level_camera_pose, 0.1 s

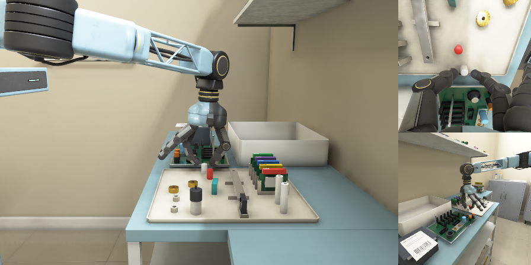R 16 275 949, -6 100 0, -100 -6 0, 27, tips 0 -26 176, 30 124 157, 0 24 178, -30 124 157. Camera 321, 0 20 98, 100 0 0
R504569487494600500400494500027t500500500i500500500m500500500r500500500

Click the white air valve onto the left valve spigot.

R504571487494600499400494500028m500501500
